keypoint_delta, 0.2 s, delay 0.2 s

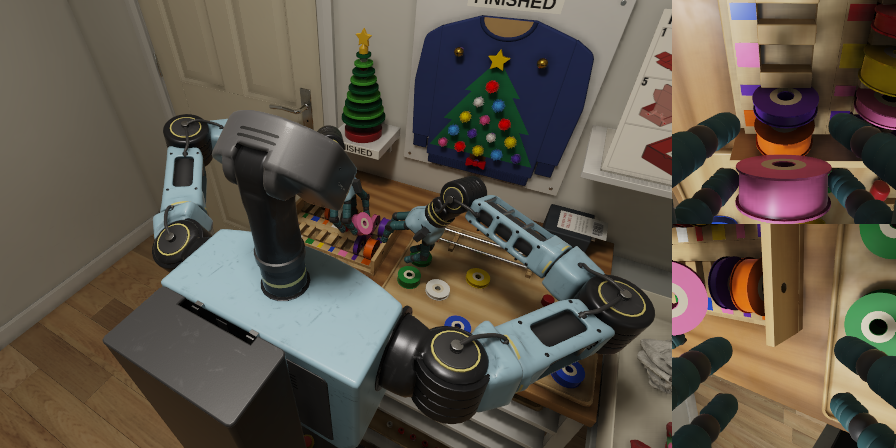R 125 671 678, -47 84 27, 74 54 -41, 55, tips 19 -36 131, 19 35 131, -19 36 131, -19 -36 131. L 19 682 777, 24 96 -13, 48 0 88, 47, tips 19 32 131, 19 -32 131, -19 -35 131, -19 35 131. Base. Camera 802, -3 66 75, 100 4 0

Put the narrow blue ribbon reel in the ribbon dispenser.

R536509429545548473569509461t500500500i500501500m500500500r500500500 L505501498439509539435508531t500500500i500500500m500514498r500487498 B500500500
